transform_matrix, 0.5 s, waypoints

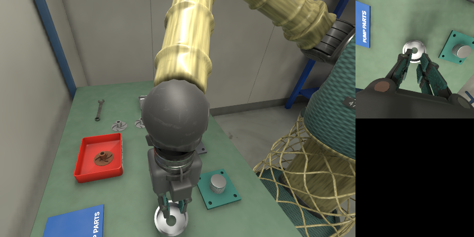R 786 -11 872, -1 0 -100, -99 15 1, 22. Camera 869 151 1234, -37 -70 -61, -90 43 5
matrix: -0.147 -0.989 -0.009 0.786 -0.989 0.147 -0.004 -0.011 0.005 0.009 -1.000 0.872; gripper: 0.022

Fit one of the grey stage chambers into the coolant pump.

matrix: -0.148 -0.989 -0.002 0.786 -0.989 0.148 0.000 -0.011 0.001 0.002 -1.000 0.854
